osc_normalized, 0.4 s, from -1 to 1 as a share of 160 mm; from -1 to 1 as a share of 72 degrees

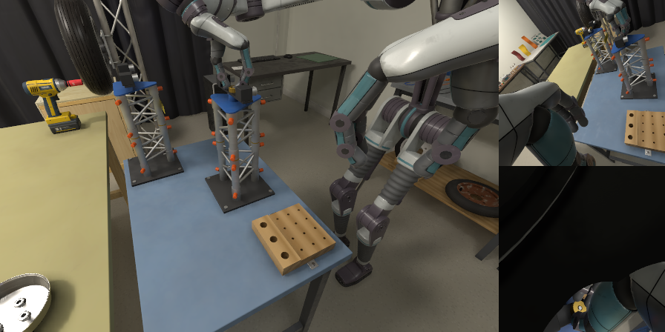R 604 -95 1089, -4 3 -100, -80 60 5, 16, tips 21 37 153, 34 73 154, 9 74 154. L 562 380 1133, 0 0 -100, -70 71 0, 48, tips 21 -24 153, 34 -92 155, 10 -93 155. Base. Camera 797 528 1283, -29 -75 -60, -93 36 -1

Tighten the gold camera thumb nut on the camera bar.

[0.003, 0.001, 0.002, 0.000, -0.002, -0.567, 0.98, 0.000, 0.000, 0.000, 0.000, 0.000, 0.000, 0.000, 0.000, 0.000, 0.000, 0.000, 0.000, 0.000, 0.000, 0.000, 0.18, 0.000, 0.000, 0.000, 0.000, 0.000, 0.000, 0.000, 0.000, 0.000, 0.000, 0.000, 0.000]
